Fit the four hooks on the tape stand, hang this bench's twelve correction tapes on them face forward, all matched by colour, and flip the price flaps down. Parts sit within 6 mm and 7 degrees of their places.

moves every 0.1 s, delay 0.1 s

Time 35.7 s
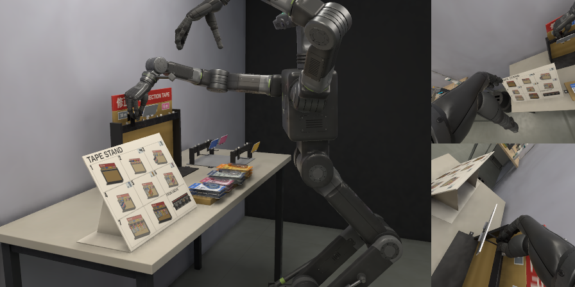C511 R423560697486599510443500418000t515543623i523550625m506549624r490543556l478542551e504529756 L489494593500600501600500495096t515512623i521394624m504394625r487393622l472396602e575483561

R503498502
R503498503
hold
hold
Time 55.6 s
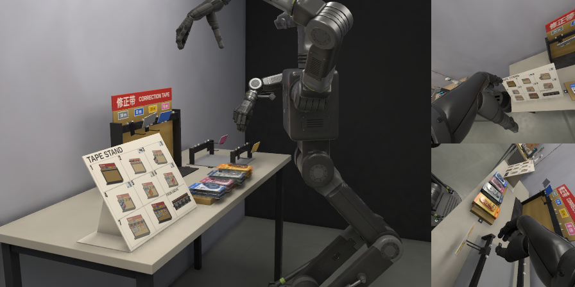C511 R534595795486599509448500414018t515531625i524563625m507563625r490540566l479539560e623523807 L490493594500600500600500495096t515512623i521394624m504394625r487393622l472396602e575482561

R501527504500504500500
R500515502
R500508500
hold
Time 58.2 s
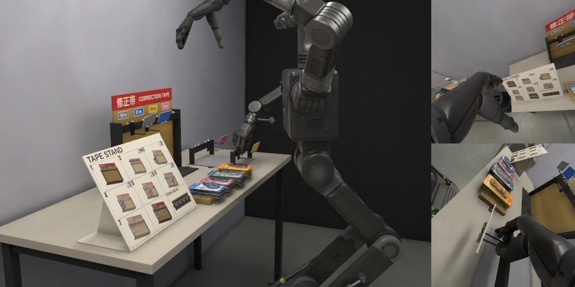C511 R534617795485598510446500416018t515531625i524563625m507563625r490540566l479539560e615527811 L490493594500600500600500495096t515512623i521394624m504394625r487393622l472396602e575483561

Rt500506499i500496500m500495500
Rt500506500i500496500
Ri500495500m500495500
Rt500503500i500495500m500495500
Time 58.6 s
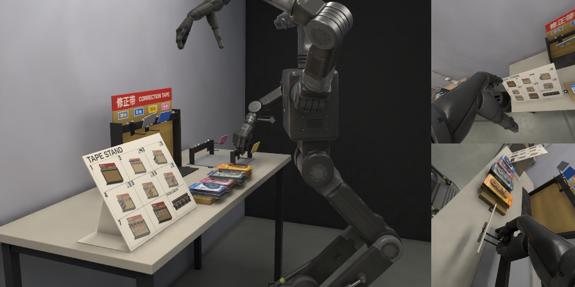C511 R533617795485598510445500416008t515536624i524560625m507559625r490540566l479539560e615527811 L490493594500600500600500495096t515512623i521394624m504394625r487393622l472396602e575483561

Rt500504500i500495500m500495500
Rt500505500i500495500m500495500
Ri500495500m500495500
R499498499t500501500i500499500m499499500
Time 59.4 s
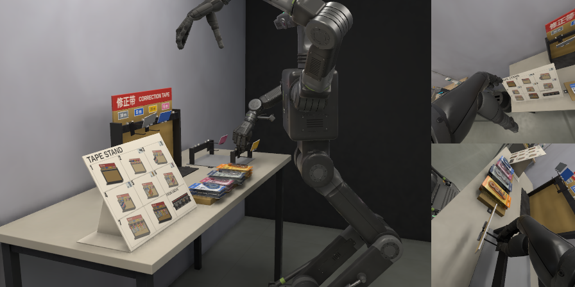C511 R533612795485598510445500416000t515543624i524551625m506551625r490540564l478540558e618525810 L490493594500600500600500495096t515512623i521394624m504394625r487393622l472396602e575483561

R490451497t501511496i499495498m500495498r500500497l501501498
R485447495t501509497l501500498
R478447489t501510496r500500497l500500498e496500502
R472451482500501500500t501512496i498494498m500494497r500500497l500500498
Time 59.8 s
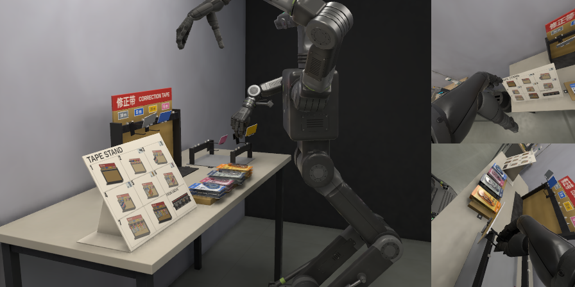C511 R529592794485598510445500416000t515544624i524551625m506550625r490540561l479540555e620523809 L490493594500600500600500495096t515512623i521394624m504394625r487393622l472396602e575482561

R466458474t501512495l500500498
R463465469m499494497r500501497l500501498
R460470466499501499500t501508497i499495498m499496498l500501498
R458473464t500504499i500497499m499497499
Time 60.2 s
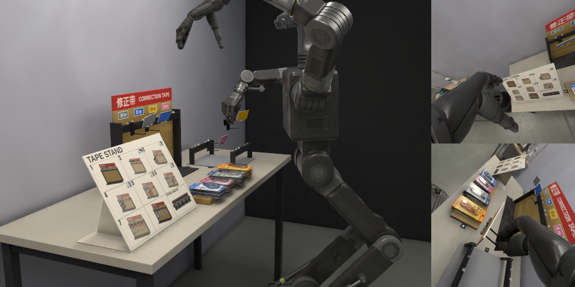C511 R516576783485598510445501417000t515544623i523552625m506550625r490540558l479540553e606526814 L490493594500600500600500495096t515512623i521394624m504394625r487393622l472396602e575483561

R458475463r499502499
R459476464500501500500r499502500
R459475463l500500501
R458475463r500500501
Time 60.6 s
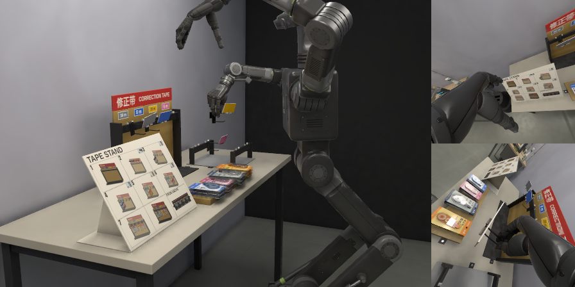C511 R499566768486599510444501417000t515543624i524551625m506550625r490542557l478541552e581534818 L490493594500600500600500495096t515512623i521394624m504394625r487393622l472396602e575483561

R456477464500501500500
R454481467e433509484
R450486471e439503480
R447492477500501501500t500507497m500497498
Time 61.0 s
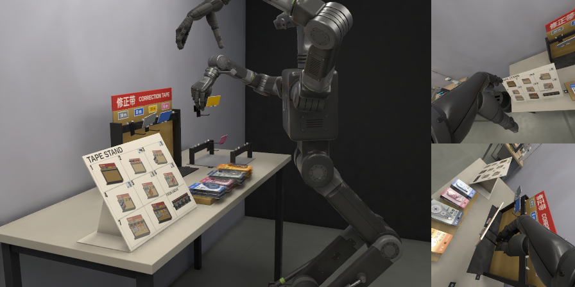C511 R481557755487599510443501418000t515543624i524551625m506550625r490542558l478541553e553538812 L490494594500600500600500495096t515512623i521394624m504394625r487393622l472396602e575483561

R444500485t501509497i498496499m500496498r500501499l500500499
R444507492t501510496i498495498r500501498
R450509496t501511496i498494498m500495497l500501499
R458508498t501512495i498493497m499494497
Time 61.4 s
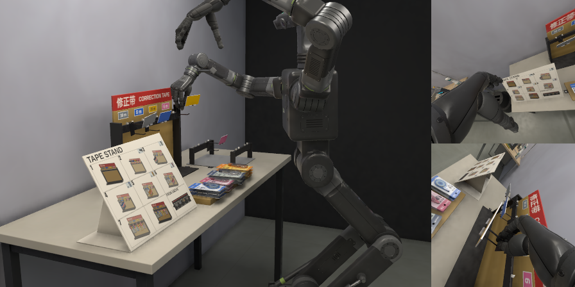C511 R458558749487599510442501418000t515544624i523551625m506550625r490543557l478541552e534540801 L490494594500600500600500495096t515512623i521394624m504394625r487393622l472396602e575483561

R471506500t501513495
R482504501
R492501502
R496500501t501510496i499494497m500495497
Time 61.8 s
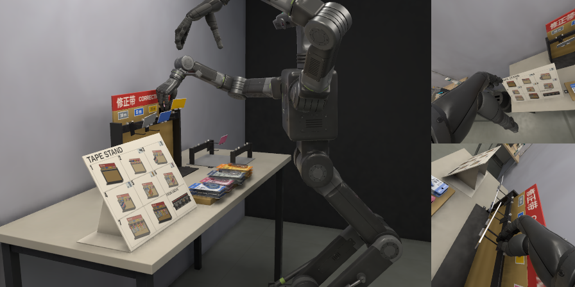C511 R447560748487599510442500418000t515544624i523551625m506550625r490543556l478542551e529541797 L489494593500600500600500495096t515512623i521394624m504394625r487393622l472396602e575483561

hold
Ri499494498
Rt501508497i499496499m500496498
Rt500504499i499497499m500498499
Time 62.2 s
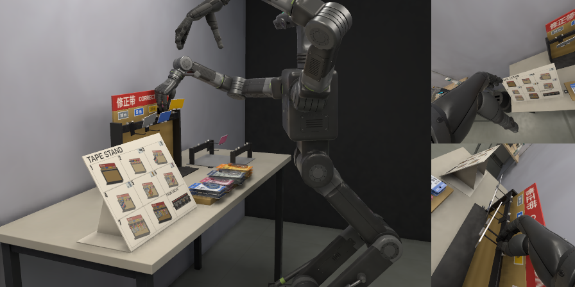C511 R446560748486599510442500418000t515544624i524551625m506550625r490543556l478542551e529541796 L490494594500600500600500495096t515512623i521394624m504394625r487393622l472396602e575483561

hold
Rr500500501l501499501
hold
Rr500499501
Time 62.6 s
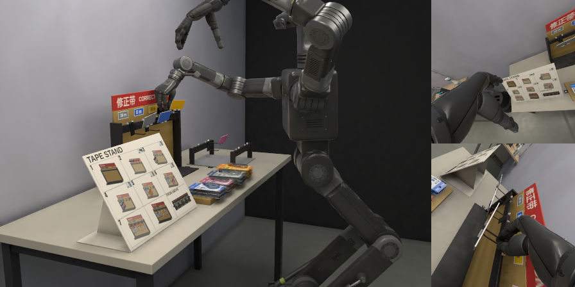C511 R446560748486599510442500418000t515543624i524551625m506550625r490543557l478541552e529541796 L490494594500600500600500495096t515512623i521394624m504394625r487393622l472396602e575483561

hold
hold
hold
hold
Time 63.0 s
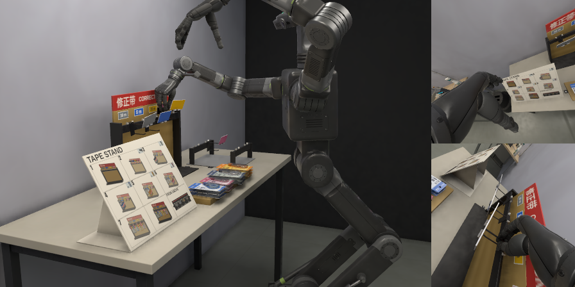C511 R446560748486599510442500418000t515543624i524551625m506550625r490542558l478541552e529541796 L490494594500600500600500495096t515512623i521394624m504394625r487393622l472396602e575483561

R502499501
hold
hold
hold
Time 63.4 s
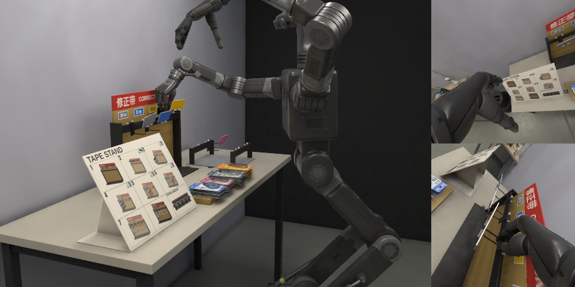C511 R447560749486599510442500418000t515543624i524551625m506550625r490542558l478541552e529541797 L490494594500600500600500495096t515512623i521394624m504394625r487393622l472396602e575483561

R499501502501496499500
R497503503501493499500
R496506504501491499500
R497509503501491499500
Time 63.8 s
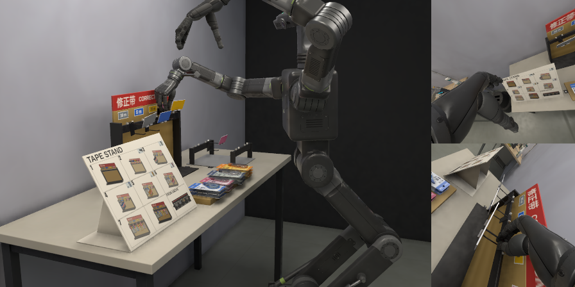C511 R446561749486599510447501415000t515543624i524551625m506550625r490542558l478541552e527541795 L490494594500600500600500495096t515512623i521394624m504394625r487393622l472396602e575483561

R498512502
R500514501501498500500e501503501
R501515501e504505503
R501513501e504504503
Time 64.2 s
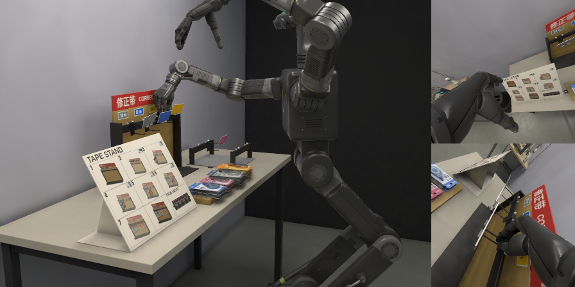C511 R445567750487599511453503412000t515543624i524551625m506550625r490542558l478541552e527543795 L489494594500600500600500495096t515512623i521394624m504394625r487393622l472396602e575483561

R502508502
R502501503i499497499l500500501
R502499503t500501499i499500500m500501500r500500502
Rt500493500i500507500m500507500r500497503l500499503
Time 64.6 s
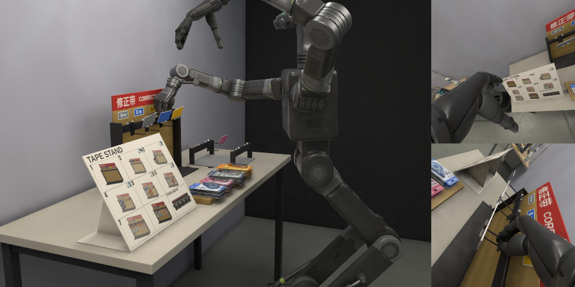C511 R445569751486598511453503412000t515543624i524552625m506551625r490542558l478541553e528543796 L490494594500600500600500495096t515512623i521394624m504394625r487393622l472396602e575483561

Rt500488500i501511501m500511500r500500505l501497504
Ri501510501m500510500r500499504l501498506
Ri500506500
Rr500500502
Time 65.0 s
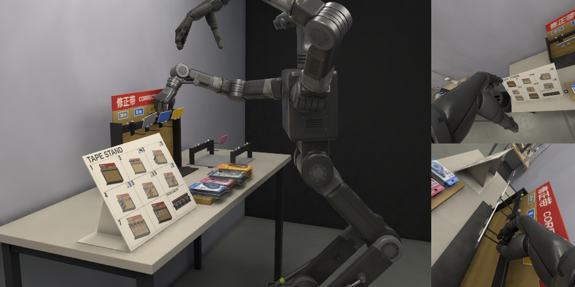C511 R445569751486598511453503412014t515533624i525562626m506561625r490541563l479538558e529543796 L490494594500600500600500495096t515512623i521394624m504394625r487393622l472396602e575483561

Rm500501500r500500502
R501497500r500500502
R501486500r500500502
R501472501
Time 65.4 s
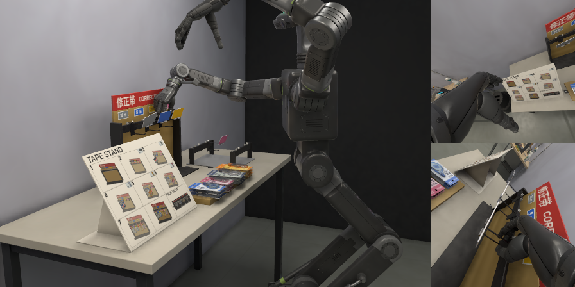C511 R446568751487599511453503412016t515532624i524563625m506563625r490540565l479539559e528543796 L489494594500600500600500495096t515512623i521394624m504394625r487393622l472396602e575483561

R507461507499499500500r500500501
R516459515
R527469527499498501500
R535481537499497501500
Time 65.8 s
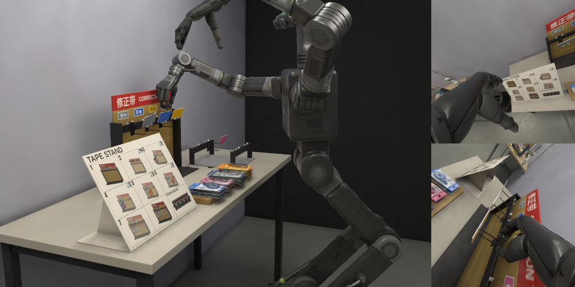C511 R451553756486598510455502411016t515532624i524563625m506563625r490540566l479539559e531537799 L489494593500600501600500495096t515512623i521394624m504394625r487393622l472396602e575483561

R539492543499497500500
R539496544499497500500
R536500544e540497523
R533503546500498500500
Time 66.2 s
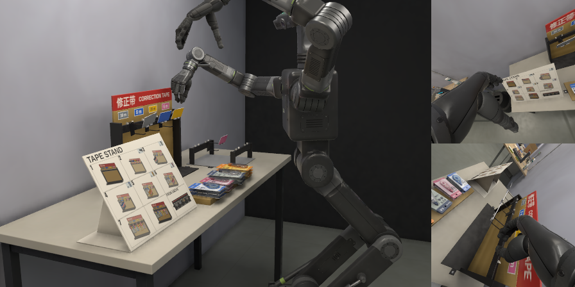C511 R467551774484598508458501409016t515532624i524563625m506563625r490540566l479539559e547538809 L490493594500600500600500495096t515512623i521394624m504394625r487393622l472396602e575483561

R530506547
R528510548
R526512549
R525514549
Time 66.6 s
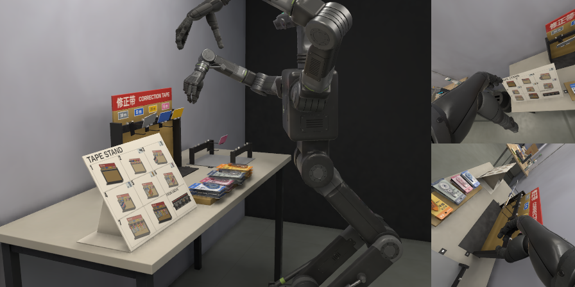C511 R478555793484598508459500409016t515532624i524563625m506563625r490540566l479539559e562537815 L490493594500600500600500495096t515512623i521394624m504394625r487393622l472396602e575483561

R525514549
R525514549
R525513548
R524514548
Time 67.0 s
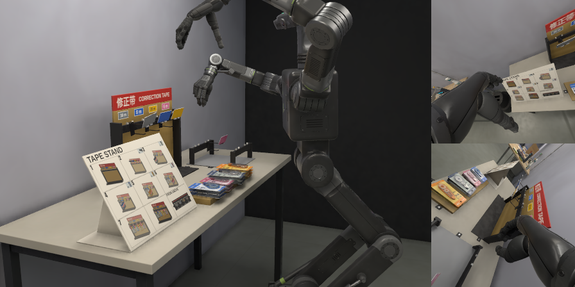C511 R489561814484598507459500409016t515532624i524563625m506563625r490540566l479539559e573536817 L490493594500600500600500495096t515512623i521394624m504394625r487393622l472396602e575483561

R523517548
R522520547500501500500t500499500
R518528543500502499500
R512536537500504499500
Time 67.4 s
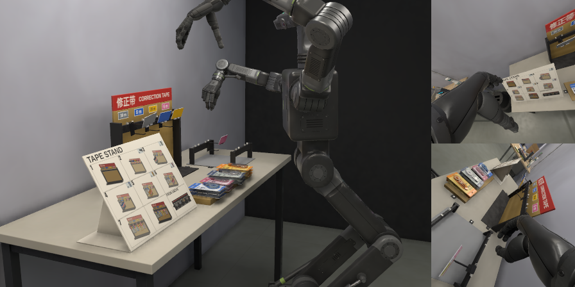C511 R498569833484598507458500409017t515531624i524563625m506563625r490540566l479539559e578536818 L490493594500600500600500495096t515512623i521394624m504394625r487393622l472396602e575483561

R505546528500505500500
R499550521501506500500
R495553515501507500500
R494550511501507500500
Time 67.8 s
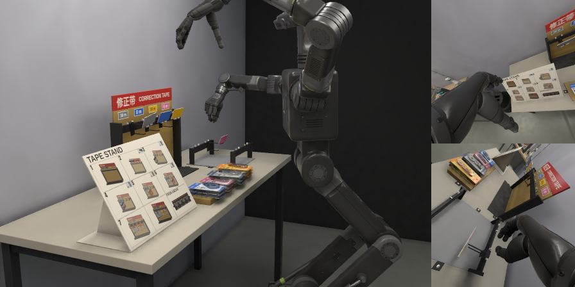C511 R499590843485599508451500413017t515531624i524563625m506563625r490540566l479539559e576539817 L490493594500600500600500495096t515512623i521394624m504394625r487393622l472396602e575483561

R495539507501505500500
R496527505501504500500
R497514502
R499507500500501500500
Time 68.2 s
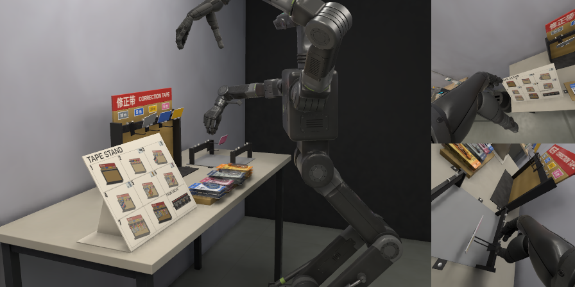C511 R497603846486598510446500416017t515531624i524563625m506563625r490540566l479539559e573543817 L490493594500600500600500495096t515512623i521394624m504394625r487393622l472396602e575483561

R499502500
hold
hold
hold
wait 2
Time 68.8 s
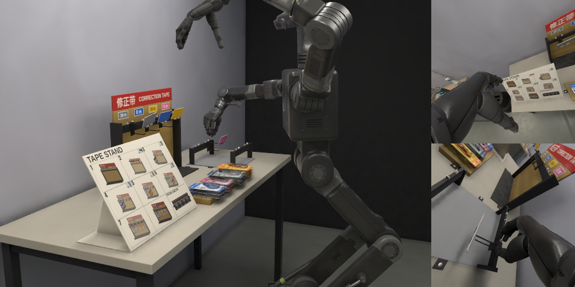C511 R497603846485598509445500416017t515531624i524563625m506563625r490540566l479539559e573543817 L490493594500600500600500495096t515512623i521394624m504394625r487393622l472396602e575483561

hold
hold
hold
R498499498
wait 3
R499506498e498498500
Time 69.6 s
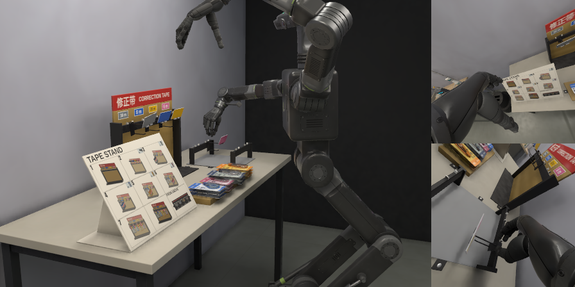C511 R497603846485598509445500416017t515531624i524563625m506563625r490540566l479539559e572544817 L490493594500600500600500495096t515512623i521394624m504394625r487393622l472396602e575483561

R498515497
R497523497
R498527498
R498524499
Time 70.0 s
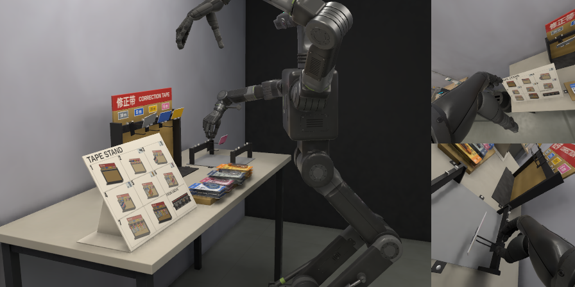C511 R496610845485598509446500416017t515531624i524563625m506563625r490540566l479539559e570546816 L490493594500600500600500495096t515512623i521394624m504394625r487393622l472396602e575483561

R499518499
R500509499
hold
hold
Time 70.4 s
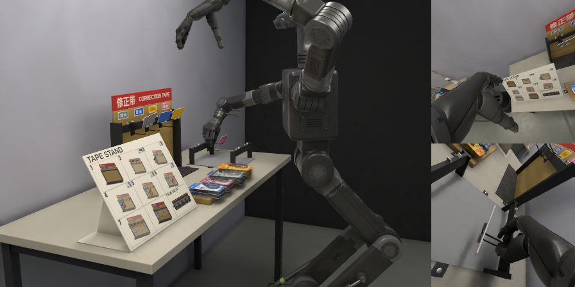C511 R496617845486599509446500416017t515531624i524563625m506563625r490540566l479539559e569548815 L490493594500600500600500495096t515512623i521394624m504394625r487393622l472396602e575483561

Rt500502500i500497500m500498500
Rt500504500i500495500m500495500
Ri500495500
Rt500504500i500494500m500495500
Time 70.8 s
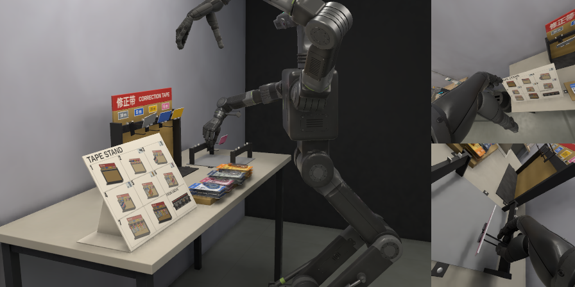C511 R496617845485598509445500416010t515534624i524559626m506559625r490540566l479539559e569548815 L490493594500600500600500495096t515512623i521394624m504394625r487393622l472396602e575483561

Rt500503500i500494500m500495500
Rt499503500i500494500m500495500
Rt499503500i500495499m500495500
Rt500504500m500496500
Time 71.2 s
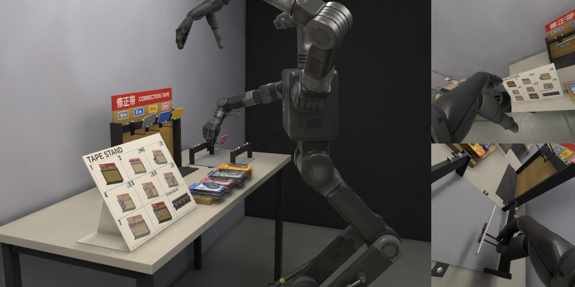C511 R496617845485598509445500416001t515537624i524552626m506553625r490540566l479539559e569548815 L490493594500600500600500495096t515512623i521394624m504394625r487393622l472396602e575483561

R499498499t500504500i500498500
R499490499t500504500
R500479498t500504500
R505468496t500504499i499498499m500497499r500500499
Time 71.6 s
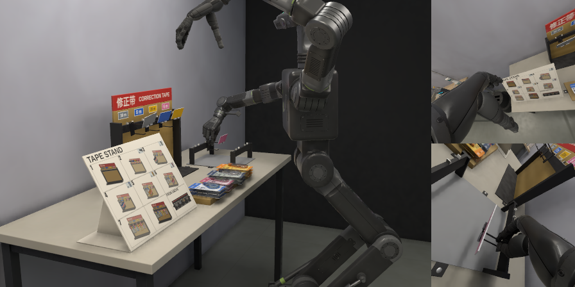C511 R496613845485598509445500416000t515540625i524551626m506551626r490540566l479539559e570546816 L490493594500600500600500495096t515512623i521394624m504394625r487393622l472396602e575483561

R511461492t501509496i498495498m499494497r500500497l500501498
R519456486t502513494i498493497m499493496l501500497
R525453480r500500497
R525453474m500493497r500500497l501501497
